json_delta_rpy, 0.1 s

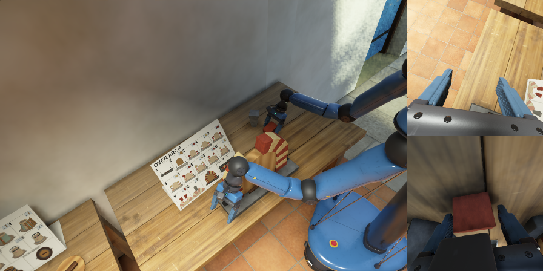R 621 -133 26, 20 46 -87, -92 40 0, 78. L 562 547 237, 12 55 -83, 98 -21 0, 78. Base. Camera 265 864 1194, 45 -50 -74, -84 -52 -16

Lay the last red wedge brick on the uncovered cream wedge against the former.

{"right": {"position": {"x": 0.1, "y": -0.1, "z": -0.9}, "grip": 0.45}}
